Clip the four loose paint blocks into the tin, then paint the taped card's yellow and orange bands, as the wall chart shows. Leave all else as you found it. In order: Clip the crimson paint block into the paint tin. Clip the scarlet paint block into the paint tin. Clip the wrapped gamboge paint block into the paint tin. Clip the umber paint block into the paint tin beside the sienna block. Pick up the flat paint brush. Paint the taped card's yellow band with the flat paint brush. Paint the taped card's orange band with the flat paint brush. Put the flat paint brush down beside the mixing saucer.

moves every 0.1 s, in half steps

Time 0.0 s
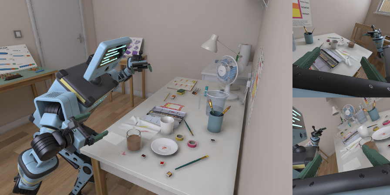C523 R447599418559506581573540444110e373657393 L489582553522519404402505479110e445617659

hold
R500494500 L498494501
R498480501e487474498 L498480501e498484501
R496464501e479452499 L496464501499500498500e496466499
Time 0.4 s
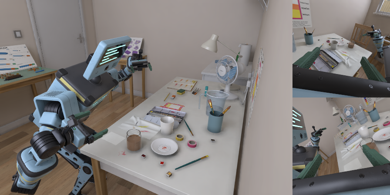C523 R446596418559506581573540444110e372655392 L489579553522519404402505479110e446616659

R496452501499500498500e479440499 L496452501e492450502
R498446501e484438495 L498446501e492440502
R500448500e485440494 L500448500e492438502
R500458500e487448498 L500456500e492448502
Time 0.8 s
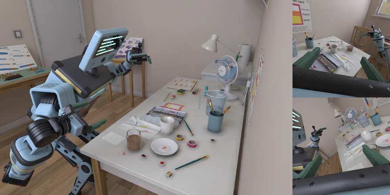C523 R446585418559506581573540444110e368642391 L488567553522519404402506479110e444603659

R502464499e490454501 L502464499e494456502
R502462499e490452501 L502462499e492452502
R502460499e489448499 L502458499e492448502
R502464499e487450500 L502462499e492452502
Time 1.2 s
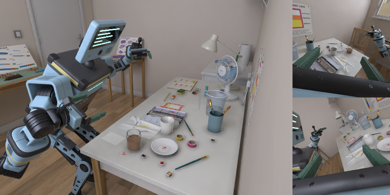C523 R446576418559506581573540444110e366631391 L488559553522519404402506479110e442593660

R502474499501500502500e487458504 L504474499501500502500e494466500
R502490499e490476503
R502500499e494492500 L503500501
hold
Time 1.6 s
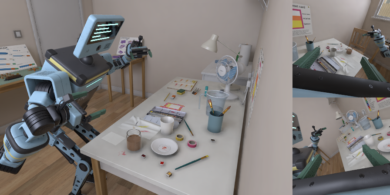C523 R447574418558506581573541444110e363626392 L489557553522519404402505479110e442589660

hold
hold
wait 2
R504500501
R509502503498498501500
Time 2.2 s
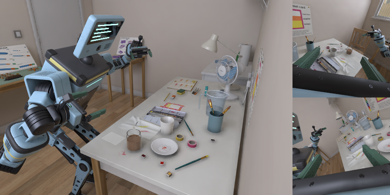C523 R447574418559506581573540444110e363625392 L489557553522519404402505479110e442589660

R514504504e513496496
R516504505496496499500e520500496
R521508508496494499500e523498494
R528508510494494500500e525492492
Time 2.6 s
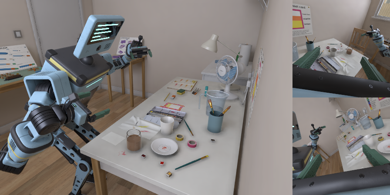C523 R450575419556508582574539445110e367625390 L489557553522519404402505479110e442589660

R531510511494494500500e527490491
R533512512491494499500e529490493
R538514513489494499500e533488491
R540514514487494500500e534482489
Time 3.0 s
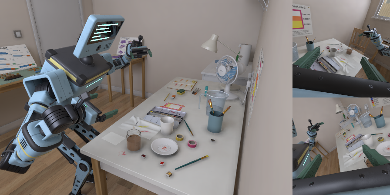C523 R458578422552514584577535447110e374622389 L489557553522519404402505479110e442588660

R541518516488494502500
R541520516486492502500
R543522516484492501500
R543524516482494502500e534472489
